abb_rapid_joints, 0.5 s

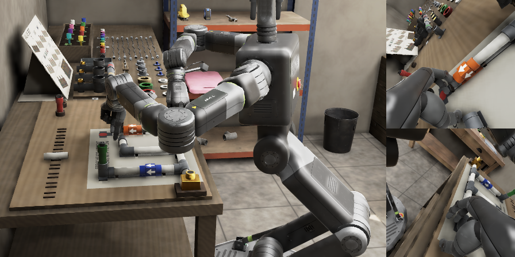R joints 96 17 -92 114 103 -53 -24, 288 91 897, 0 0 -100, -43 90 0, 45, tips 15 18 124, 24 75 125, 0 80 127, -10 40 66, -21 39 60. L joints 71 69 -63 113 91 -59 -27, 466 250 894, 15 6 -99, -44 90 -1, 43, tips 15 -19 124, 33 -78 126, 6 -75 125, -10 -40 66, -22 -39 60. Torso joints 228. Base. Camera -215 1700 1571, 26 -89 -38, -96 -29 2
T_ROB_R: MoveAbsJ [95.8,17.4,-91.9,113.7,103.2,-53.4,-23.8], vmax, fine, tool0;
T_ROB_R: g_MoveTo 44.6;
T_ROB_R: Set_thumb [15.1,18.2,124.3];
T_ROB_R: Set_index [23.8,75.2,125.2];
T_ROB_R: Set_middle [0.0,80.3,126.5];
T_ROB_R: Set_ring [-9.6,40.2,66.0];
T_ROB_R: Set_little [-21.3,39.1,59.6];
T_ROB_L: MoveAbsJ [70.9,68.8,-62.6,113.0,91.1,-59.1,-27.3], vmax, fine, tool0;
T_ROB_L: g_MoveTo 43.0;
T_ROB_L: Set_thumb [15.1,-18.6,124.2];
T_ROB_L: Set_index [32.7,-77.9,125.8];
T_ROB_L: Set_middle [5.9,-75.4,125.3];
T_ROB_L: Set_ring [-10.0,-39.9,65.8];
T_ROB_L: Set_little [-21.6,-38.7,59.5];
Set_torso [227.8];
Set_base [0.0,0.0,0.0];

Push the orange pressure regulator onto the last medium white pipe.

T_ROB_R: MoveAbsJ [95.9,17.3,-92.1,114.1,102.9,-53.3,-23.2], vmax, fine, tool0;
T_ROB_R: g_MoveTo 42.2;
T_ROB_R: Set_thumb [15.2,18.3,124.3];
T_ROB_R: Set_index [23.7,75.2,125.2];
T_ROB_R: Set_middle [6.0,75.3,125.5];
T_ROB_R: Set_ring [-9.6,40.2,66.1];
T_ROB_R: Set_little [-21.1,39.1,59.7];
T_ROB_L: MoveAbsJ [71.1,68.5,-62.8,112.9,90.8,-59.5,-27.4], vmax, fine, tool0;
T_ROB_L: g_MoveTo 43.2;
T_ROB_L: Set_thumb [15.2,-18.3,124.2];
T_ROB_L: Set_index [25.7,-76.4,125.8];
T_ROB_L: Set_middle [5.9,-75.5,125.2];
T_ROB_L: Set_ring [-10.0,-40.0,65.0];
T_ROB_L: Set_little [-21.5,-39.3,59.2];
